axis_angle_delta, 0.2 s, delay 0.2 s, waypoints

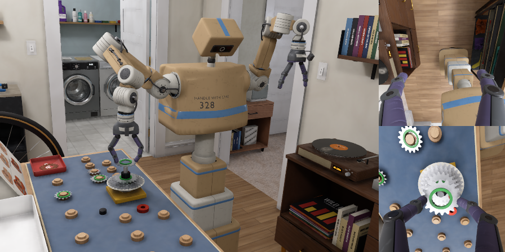R 270 -519 1018, 0 0 -100, 27 96 0, 56, tips 0 -36 147, 0 36 147. L 361 193 1274, 0 0 -100, 0 -100 0, 126, tips 0 75 146, 0 -74 147. Base. Camera 1430 -945 1540, -82 49 -30, 50 87 5

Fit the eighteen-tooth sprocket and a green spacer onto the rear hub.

right position: 0.0 0.0 -3.4; rotation: 0.22 0.37 -0.91 0.1; gripper: 4.1; thumb: 0.0 0.8 -0.2; index: 0.0 -1.0 -0.2
left position: 0.0 0.0 0.0; rotation: -0.03 0.99 -0.13 0.2
base: 0.0 0.0 0.0
